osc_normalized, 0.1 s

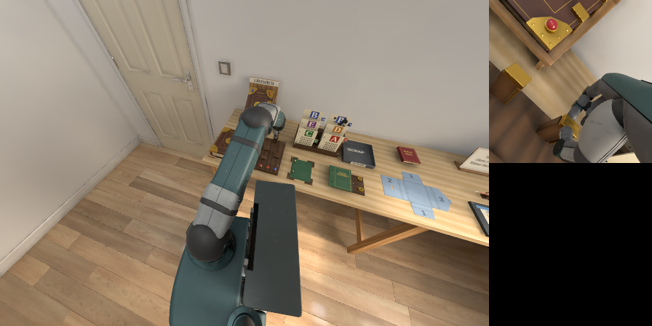R -141 -686 70, -8 2 -100, -19 -98 0, 5, tips 18 32 107, 19 60 108, 6 44 69. Base. Head -82 52. Camera -50 99 774, 9 -61 -79, -99 -14 0

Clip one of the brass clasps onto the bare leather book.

[0.000, 0.000, 0.000, 0.000, 0.000, 0.000, 1.00, 0.000, 0.000, 0.000, 0.004, -0.001, -0.006, 0.000, 0.000, -0.011, 0.000, 0.000, 0.000, 0.000, 0.000]
